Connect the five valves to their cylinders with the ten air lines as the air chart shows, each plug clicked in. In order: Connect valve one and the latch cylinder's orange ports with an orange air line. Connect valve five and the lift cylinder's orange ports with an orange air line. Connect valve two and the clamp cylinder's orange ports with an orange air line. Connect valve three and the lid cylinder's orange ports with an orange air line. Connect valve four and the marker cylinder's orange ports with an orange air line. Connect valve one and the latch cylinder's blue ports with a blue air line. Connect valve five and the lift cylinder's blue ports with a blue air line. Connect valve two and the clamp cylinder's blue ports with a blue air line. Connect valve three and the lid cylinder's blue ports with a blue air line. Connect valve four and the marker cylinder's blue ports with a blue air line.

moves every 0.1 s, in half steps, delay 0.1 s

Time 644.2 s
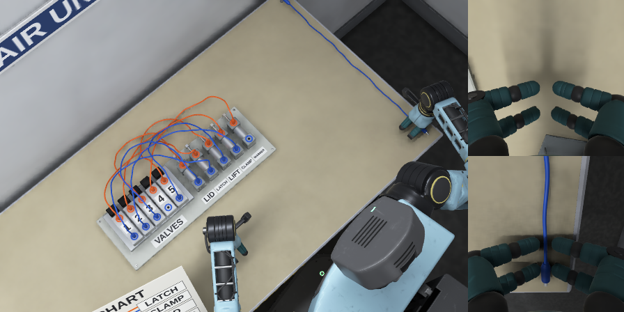C572 R619931413499600501575501566012t519486609i519514609m481514608r481486608e643861342 L475918320501600501566500425013t519515609i519486609m481485609r481514609e483880246

Rr500500502
Ri500501501
hold
Rt500504501i500496501m500496502r500504502
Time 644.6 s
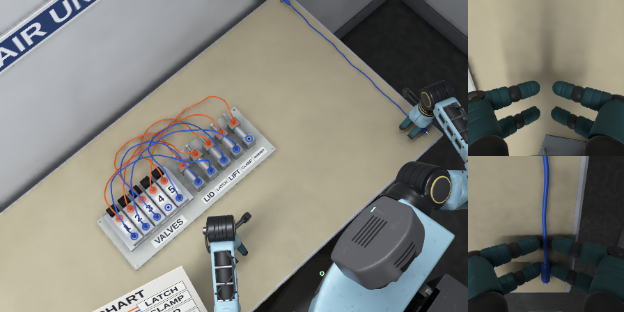C572 R620931413499600501576501566012t519485609i519514609m481513608r481486608e643861342 L475918320501600501566500425013t519515609i519486609m481485609r481514609e483880246

R503508501t500505500m500496501r500504501
Rt500505500i500495500m500495500r500505500
Rt500505500i500495500m500501500r500499500
Rt500505500i500495500
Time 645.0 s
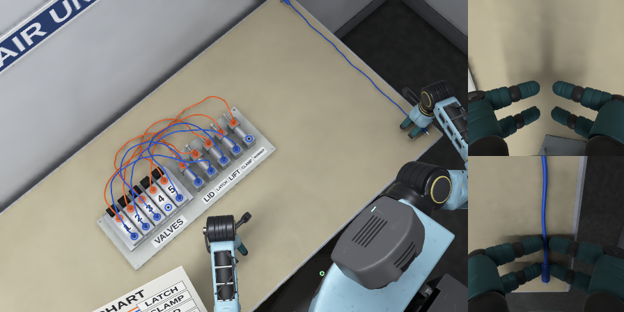C572 R620931413499600501575501566004t519490609i519510609m481511609r481488609e643861342 L475918320501600501566500425013t519515609i519486609m481485609r481514609e483880246

Rt500505500i500495500
Rt500505500i500495500
Rt500501500i500499500
R502508499500500500500t500502498i500497498m500497499r500503499
